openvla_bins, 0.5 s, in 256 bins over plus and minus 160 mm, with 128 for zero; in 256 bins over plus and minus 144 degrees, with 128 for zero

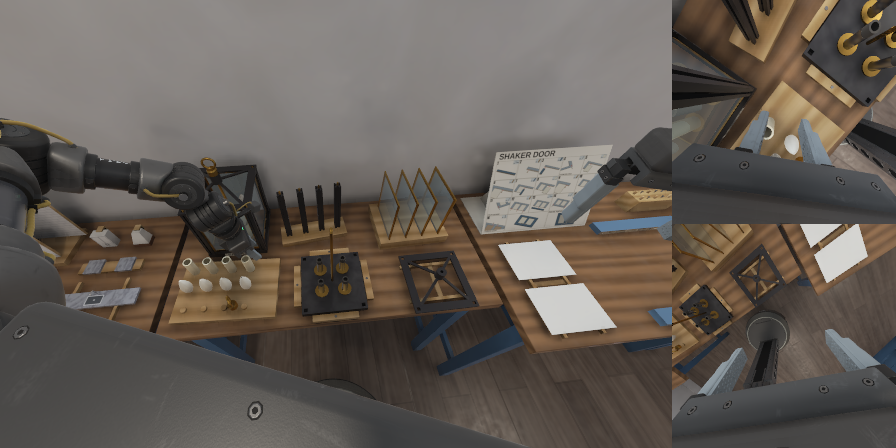R 392 -4 343, 0 62 79, 97 20 -15, 110. L -244 76 743, 21 50 84, 49 69 -53, 42. Base. Head 14 52. Camera 774, 0 -62 -79

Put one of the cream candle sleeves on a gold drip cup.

128 128 128 128 128 128 255 101 142 147 128 128 128 98 128 128 128 128 128
